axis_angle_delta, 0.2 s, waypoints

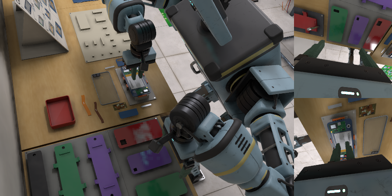R 358 -58 66, 1 -1 -100, 100 5 1, 17. L 391 327 153, 0 0 -100, 0 -100 0, 110. Base. Camera 654 612 867, -29 -55 -79, -93 35 9

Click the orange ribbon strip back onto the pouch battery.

right position: 5.2 0.9 0.5; rotation: -0.04 -0.05 -1.00 2.1; gripper: 2.0
left position: 0.0 0.0 -0.1
base: -0.1 0.0 0.0
